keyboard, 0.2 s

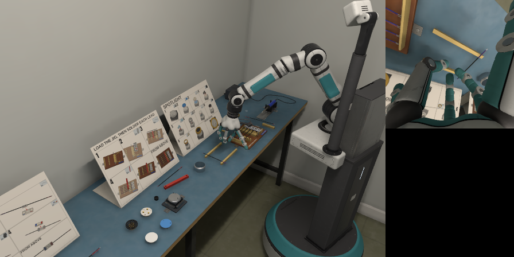R 197 1016 1494, -12 99 -2, -87 -11 -48, 21, tips 0 -16 147, 116 -38 125, 11 16 147, -12 16 148, -109 -35 131. Base. Camera 1105, 1 53 84, 100 -1 0

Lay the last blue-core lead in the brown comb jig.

> a30 s27 q13 l1 x1 ring 1 -1 0
